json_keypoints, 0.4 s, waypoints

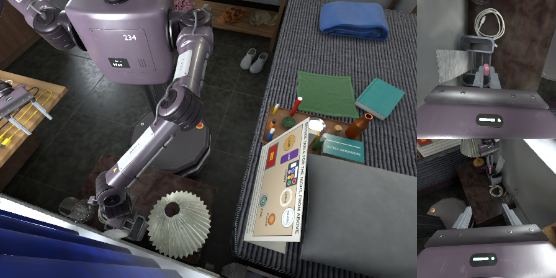R 307 -326 355, 40 58 -71, 82 -57 0, 70. L 554 -30 135, -6 -22 -97, -96 27 0, 11. Base. Camera 717 295 973, -51 -3 -86, -4 100 -1
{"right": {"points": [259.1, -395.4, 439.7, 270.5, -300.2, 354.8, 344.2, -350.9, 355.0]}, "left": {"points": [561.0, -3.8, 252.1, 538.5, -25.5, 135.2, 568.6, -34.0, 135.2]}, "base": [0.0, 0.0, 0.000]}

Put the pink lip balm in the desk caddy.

{"right": {"points": [259.0, -395.2, 439.8, 270.3, -300.0, 354.9, 344.1, -350.6, 355.1]}, "left": {"points": [561.3, -3.4, 219.2, 541.4, -25.9, 102.3, 567.1, -33.1, 102.4]}, "base": [0.0, 0.1, 0.000]}
